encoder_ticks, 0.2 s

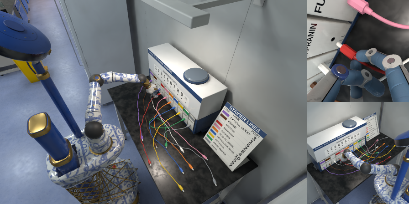R joints -72 63 -74 94 -107 -45 -19, 625 231 894, 50 0 -87, -87 1 -50, 14, tips 0 29 102, 8 1 144, -9 1 144. Torso joints 481. Base. Camera 114 -739 1892, 31 64 -70, 88 -47 -3
1228,2763,1204,3121,831,1531,1829,14,0,29,102,8,1,144,-9,1,144,481,0,0,2048

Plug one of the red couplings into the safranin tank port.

1235,2770,1198,3102,817,1513,1857,12,0,29,102,-7,-1,136,6,0,136,481,0,0,2048
